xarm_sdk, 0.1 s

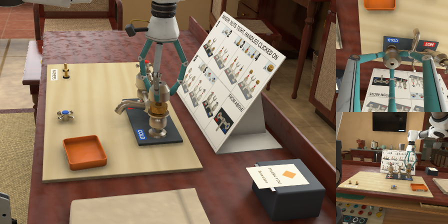R 648 -378 141, 0 0 -100, 48 88 0, 49, tips 0 -30 199, 27 16 199, -27 15 199. Base. Camera 298 -1375 626, 31 83 -45, 94 -33 6
arm.set_servo_cartesian([647.7, -377.7, 141.0, -180.0, 0.2, 151.1])
arm.set_gripper_position(236)
arm.move_thumb(0.0, -30.3, 199.0)
arm.move_index(26.7, 15.5, 199.1)
arm.move_middle(-26.6, 15.4, 199.4)
base.move(0.0, 0.0, 0.0)

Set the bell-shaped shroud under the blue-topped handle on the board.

arm.set_servo_cartesian([639.6, -386.3, 177.9, -180.0, 0.1, 148.6])
arm.set_gripper_position(163)
arm.move_thumb(0.0, -19.3, 196.6)
arm.move_index(13.5, 7.9, 195.6)
arm.move_middle(-12.6, 6.4, 195.4)
base.move(-0.1, 0.0, 0.0)
